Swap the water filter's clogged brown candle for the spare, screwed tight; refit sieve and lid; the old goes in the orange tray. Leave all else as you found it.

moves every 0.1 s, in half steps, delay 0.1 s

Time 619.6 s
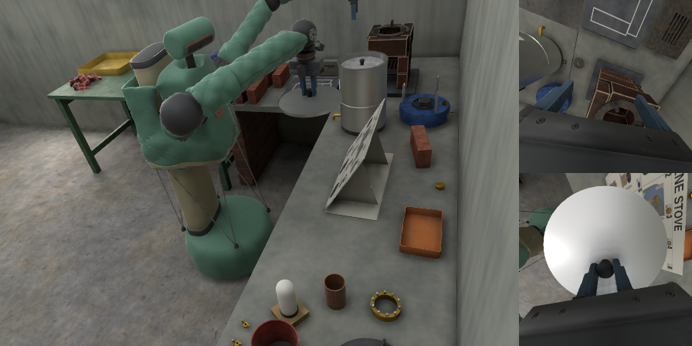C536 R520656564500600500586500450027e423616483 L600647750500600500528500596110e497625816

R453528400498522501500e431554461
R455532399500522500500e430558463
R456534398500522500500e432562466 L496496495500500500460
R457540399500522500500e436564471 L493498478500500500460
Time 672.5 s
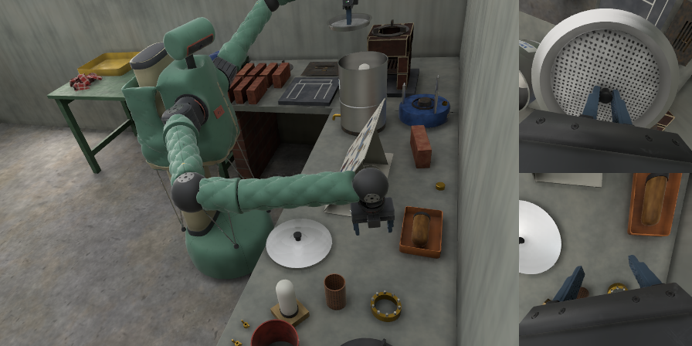C536 R543714447509598519599493491080e413668465 L591652737500600500528500596021e496626817

R399488461491484502500
R393488460490484503500
R397486462490484503500
R396486460491484502500
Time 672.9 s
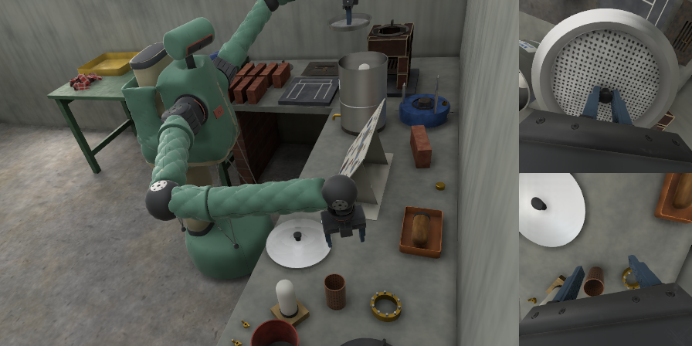C536 R522713438506599513600494503080e394670463 L591652737500600501528499596021e496626817

R399484461491484502500
R396482460491484502500
R395478463491484504500
R398478464491484504500
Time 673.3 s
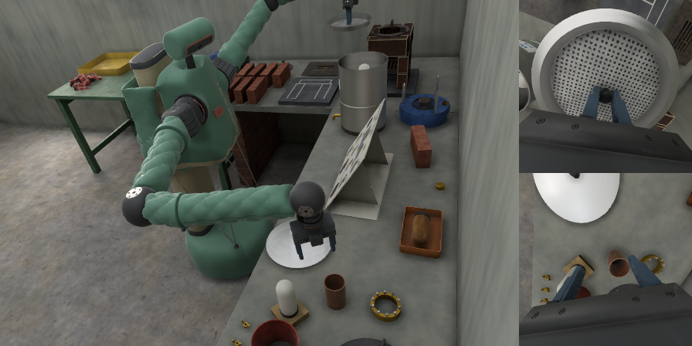C536 R500710429504600507599495515080e376673463 L591652737500600501528499596021e496626816

R403478463491484504500
R413480467492486503500
R434482475494490502500
R450484483497494502500
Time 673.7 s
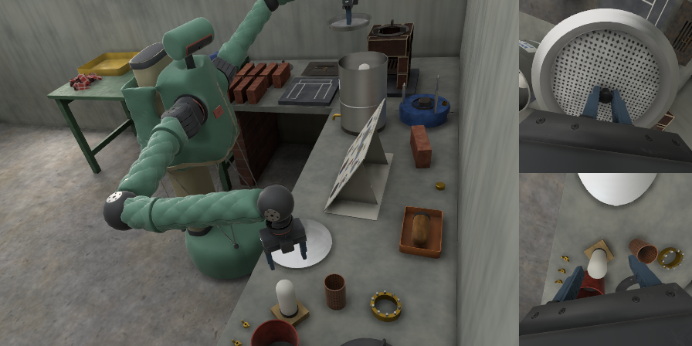C536 R481706422501600501597499526080e363675465 L591652737500600501528499596021e496625816

R472490493498496501500
R490494500
hold
hold
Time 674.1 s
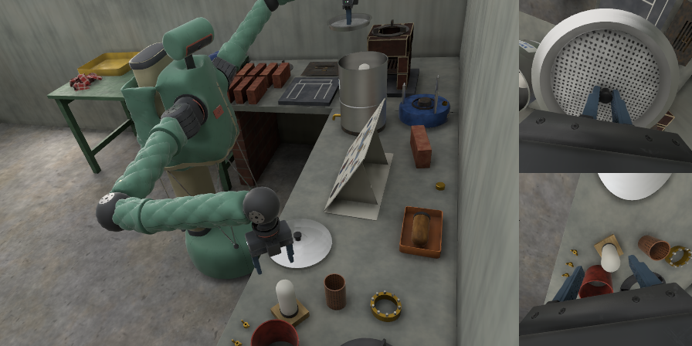C536 R476705420500600500596500528080e361675466 L591652737500600501528499596021e496625816

hold
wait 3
R501496504
hold
hold
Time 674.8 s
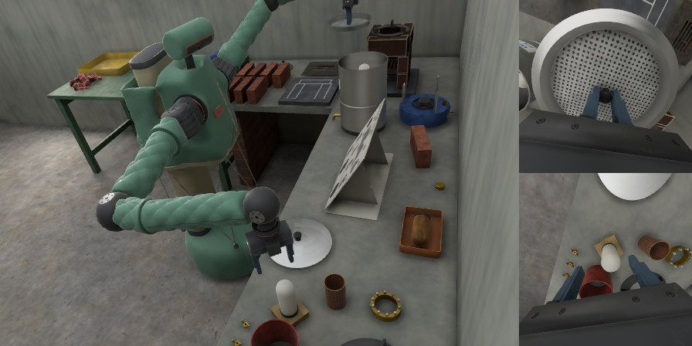C536 R476705420500600500596500528080e361675466 L591652737500600501528499596021e496625816

hold
R506504488
R514518475
R517542470
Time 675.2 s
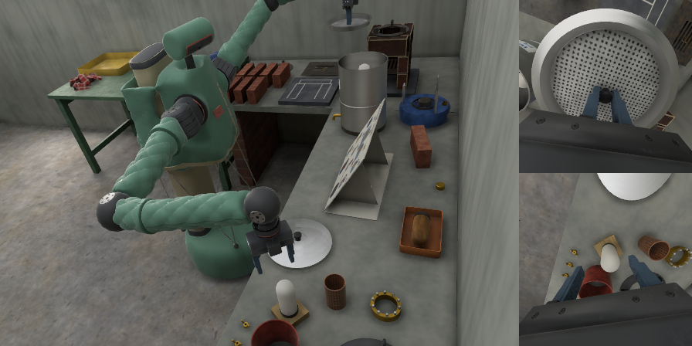C536 R477706418500600500596500528080e363675465 L591652737500600501528499596021e496625816

R515562474
R508568484
R502566496
R498552501
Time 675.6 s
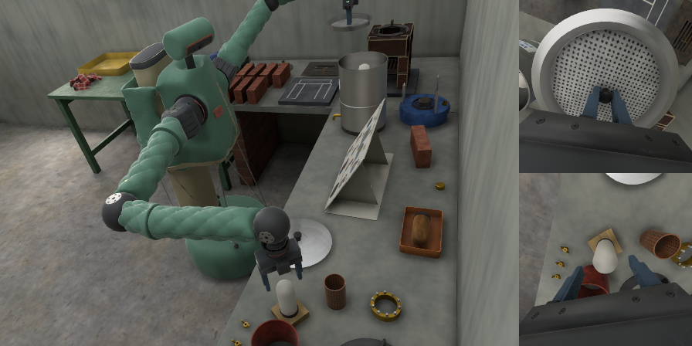C536 R480720413500600501596500528080e365676465 L591652737500600501528499596021e496625816

R498536504
R500518503
R500504503
R500498503
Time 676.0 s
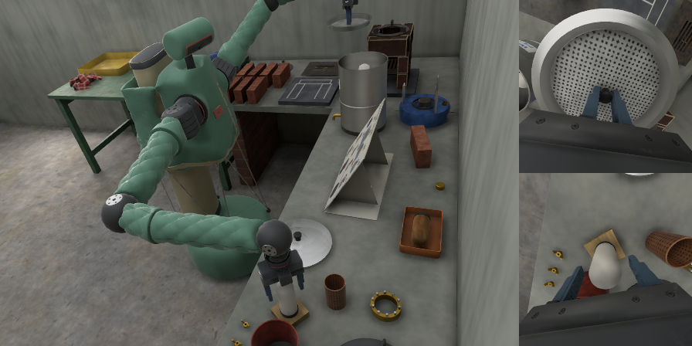C536 R480727413500600500596500528080e364677465 L591652737500600501528499596021e496626816

R500496503500500500460
R498496501500500500460
R498496501500500500460
R498496501500500500460
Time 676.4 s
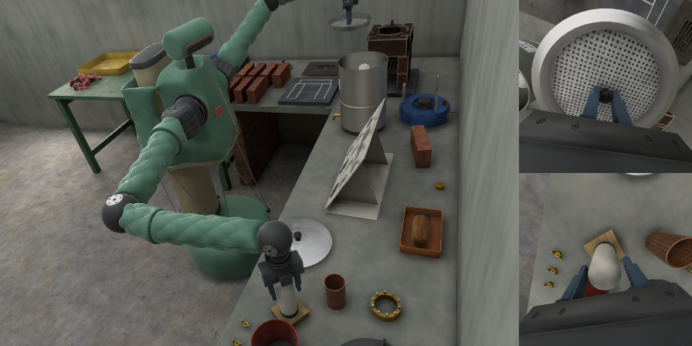C536 R480727414500600500596500528050e365677465 L591652737500600501528499596021e496625816

R500496503500500500490
R500496503498500501490
R500496503498500501490
hold
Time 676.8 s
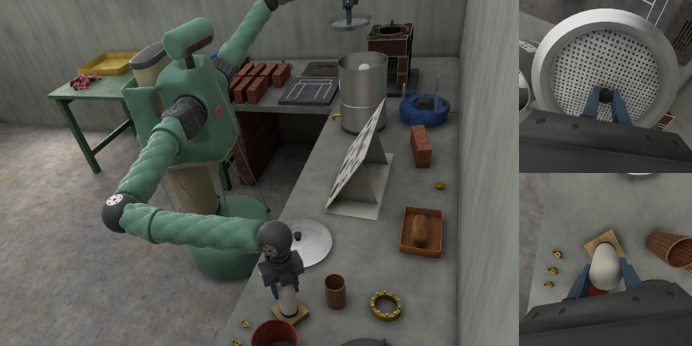C536 R480727414500600500596500528047e365677465 L591652737500600501528499596021e496625816

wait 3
R497474502
R498450504
R502418509500498500500
R506396518500496500500e522484499
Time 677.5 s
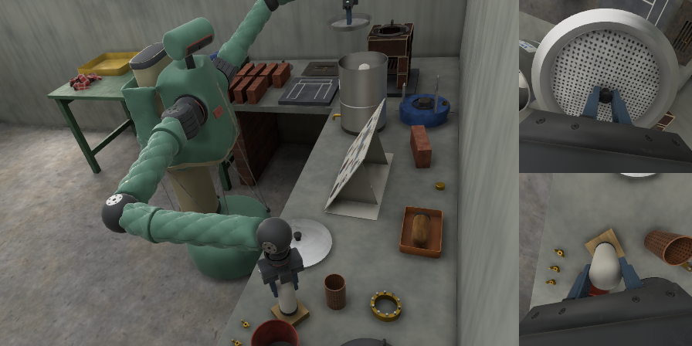C536 R480723414500600500596500528047e365677465 L591652737500600501528499596021e496625816

R514388532499494498500e526480498
R520392547499492498500e529478498
R525406564500488500500
R532414576500484500500
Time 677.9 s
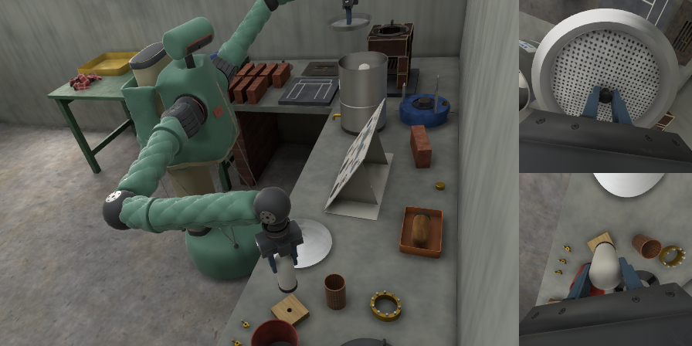C536 R483703420500600500595500532047e367673465 L591652737500600501528499596021e496625817

R537426587500482500500
R537434590500482500500
R541440595500482500500
R542446596500482500500
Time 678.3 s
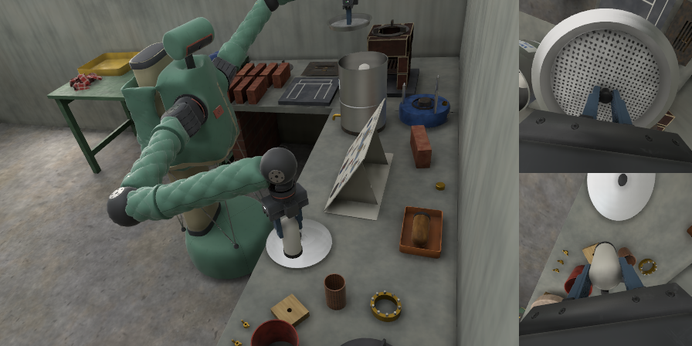C536 R491686439500600500589500545047e374669464 L591652737500600501528499596021e496625816

R543452601502482499500
R542456603503482500500e549474499
R544458602501482502500e554470499
R544460602500480500500e560472500
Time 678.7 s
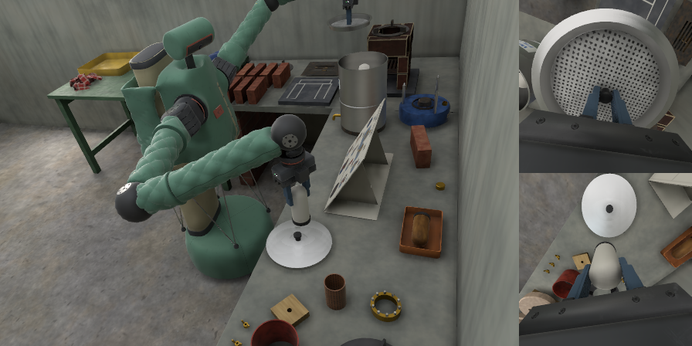C536 R500677459500600500583500556047e383665464 L591652737500600501528499596021e496625816

R545464604500480500500e561472502
R544466602500482500500
R543464605500482500500
R542468603500482500500
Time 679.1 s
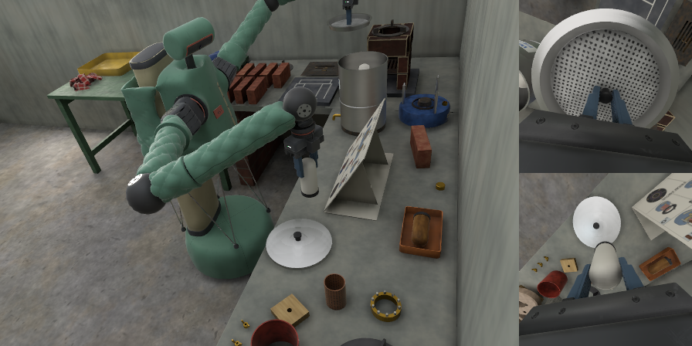C536 R509671478500600500575500566047e391660464 L591652737500600501528499596021e496625816

R543470601502482499500
R544472602502482499500e574468512
R544470602500482500500
R543470605500482500500
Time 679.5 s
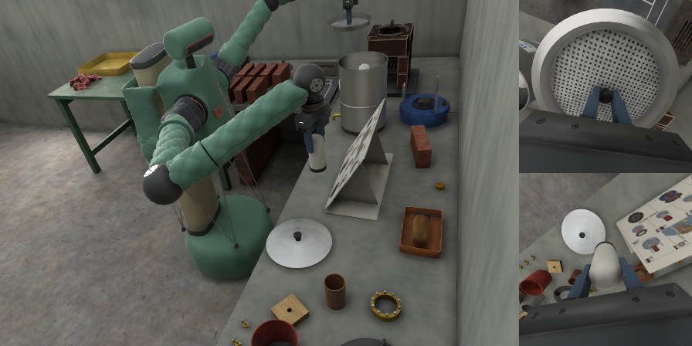C536 R518665499500600500566500575047e405655466 L591652737500600501528499596021e496625816

R544474607500482500500
R544474602502482499500e584470525
R543474601502482499500e584466529
R541472602500482500500e581452535
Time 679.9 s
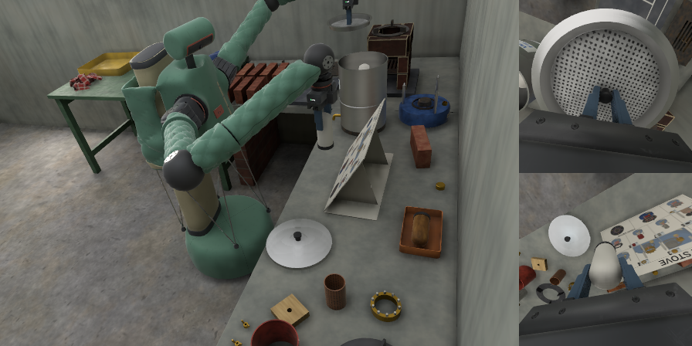C536 R528660521500600500555500583047e421648470 L591652737500600501528500596021e496625816

R541476602500482500500e577444540
R542474603499480498500e581450545
R544476602500482497500e585464547
R544474602502482499500e590470550
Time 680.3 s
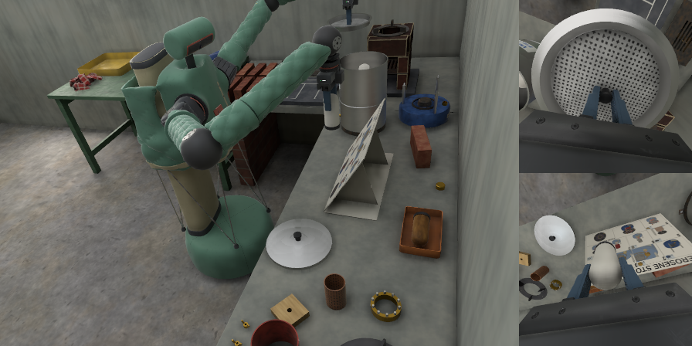C536 R537656543499600500543500590047e436638477 L591652737500600500528500596021e496625817

R543476601500482500500e589472553
R543476601500480500500e590476557
R542476601502482499500e588476561
R543476601502482499500e586478565
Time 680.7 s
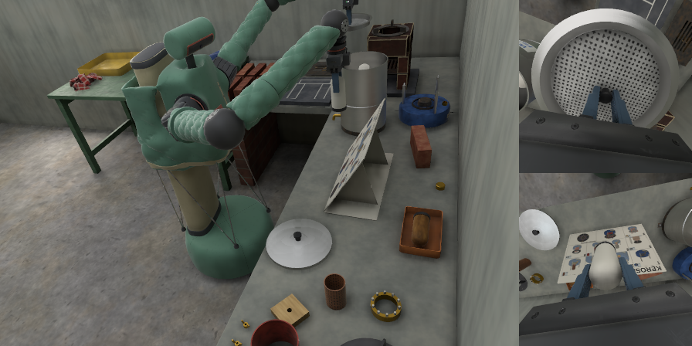C536 R547651565500600500531500595047e453631488 L591652737500600500528500596021e496625817

R541478602500482500500e584478569
R543478601500482500500e583482575
R543476601500482497500e580482577
R543476601500480497500e569466583
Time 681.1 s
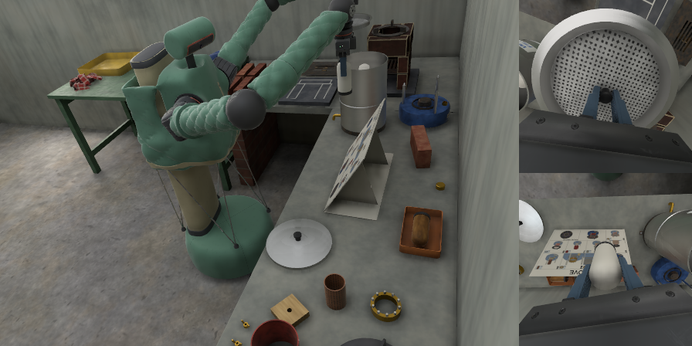C536 R557647587499600500518500598047e469625502 L591652737500600500528500596021e496625817

R541478602500482500500e561452592
R542478603500482500500e563462595
R542480603502482499500e569482596
R544480602502482499500e569492596
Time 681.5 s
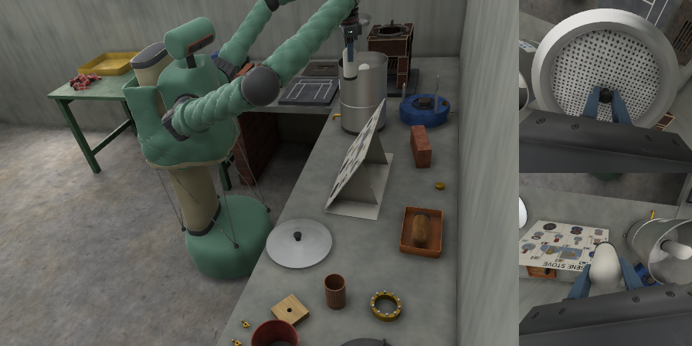C536 R566643609499600500504500600047e481617519 L591652737500600500528500596021e496625817

R544484599502482499500e567498600
R542484601499482498500e566500605
R542490603499480498500e564506609
R540496597500482500500e556508605
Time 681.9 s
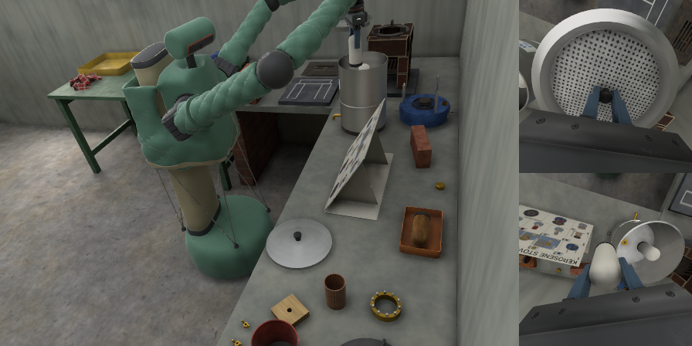C536 R576641631499600500491500600047e493614539 L591652737500600501528500596021e496625816

R534510582502482499500e549516589
R524526559500484497500e541524565
R513554530502486499500e533538530
R502580509500490500500e528550504
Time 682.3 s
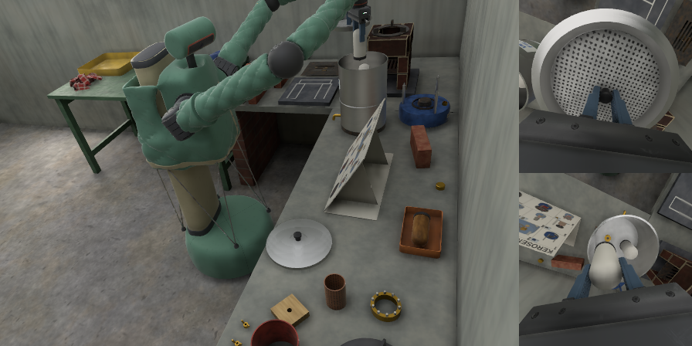C536 R584643649500600500478500598047e501615555 L591652738500600500528500596021e496625816

R498600497500492500500e524558489
R496604498e524562489
R497604500e522560493
R496594501e520552497
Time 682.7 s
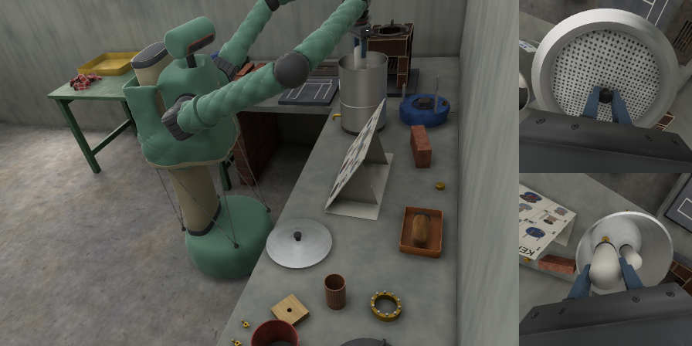C536 R584663650500600500472500596047e505625552 L591652737500600501528500596021e496625816

R497570500e517542500
R496550498e516538501
R496526498e512524506
R498508497
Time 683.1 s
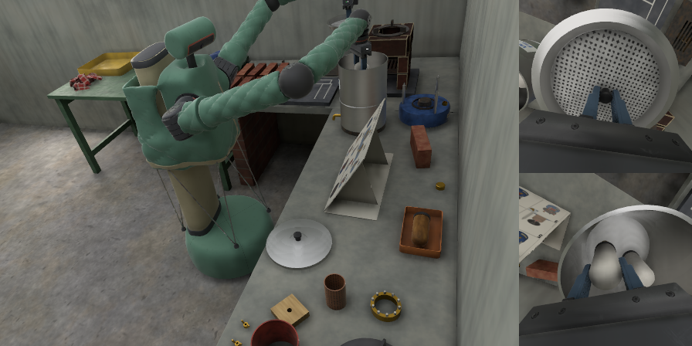C536 R584680650500600500472500596047e507633549 L591652737500600500528500596021e496625816

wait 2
R497494500
hold
R496494498
R495496494
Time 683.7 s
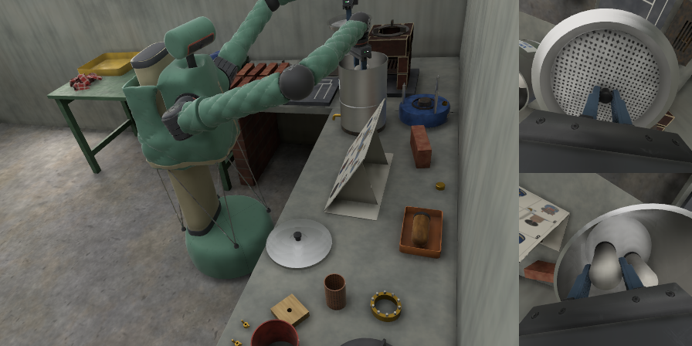C536 R584682650500600500472500596047e507633549 L591652737500600500528500596021e496625816

hold
hold
R497494500
hold
R497496500
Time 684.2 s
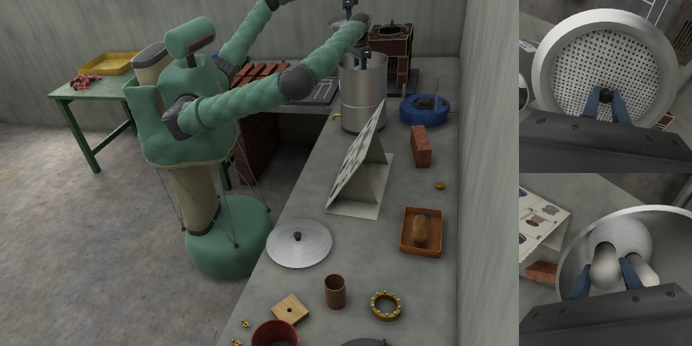C536 R584682649500600500472500596047e507633548 L591652737500600500528500596021e496625816

R497502500
R497506500
R497506500
R497506500
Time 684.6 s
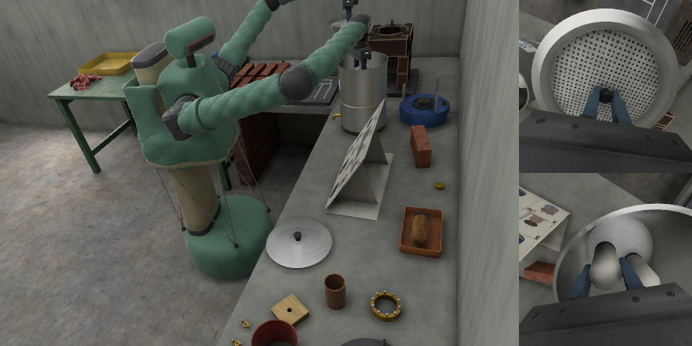C536 R584683650500600500472500596047e507634548 L591652737500600500528500596021e496625816

R496506498
R496506498
R496508498
R497508500
